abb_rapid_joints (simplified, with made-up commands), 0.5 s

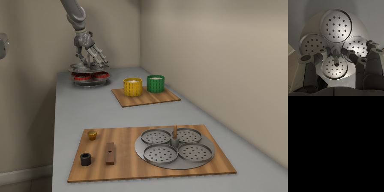R joints -33 42 3 105 -6 20 76, 551 364 133, 20 18 -96, 71 -70 2, 30, tips 0 -28 176, 30 99 175, 0 25 178, -30 100 175. Torso joints 917. Base. Camera 277 -1125 434, 37 87 -33, 92 -39 -1
MoveAbsJ [-33.1,41.6,3.2,105.1,-5.9,20.1,75.5], v10, fine, tool0;
g_MoveTo 30.2;
Set_thumb [0.0,-28.5,175.6];
Set_index [30.3,99.4,174.9];
Set_middle [0.0,25.0,177.6];
Set_ring [-30.3,99.6,174.8];
Set_torso [917.1];
Set_base [0.0,0.0,0.0];

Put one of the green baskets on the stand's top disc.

MoveAbsJ [-27.0,37.0,3.5,109.8,-5.6,22.9,71.5], v150, fine, tool0;
g_MoveTo 103.4;
Set_thumb [0.0,-65.3,175.9];
Set_index [30.3,123.2,158.4];
Set_middle [0.0,62.8,177.9];
Set_ring [-30.3,118.3,162.3];
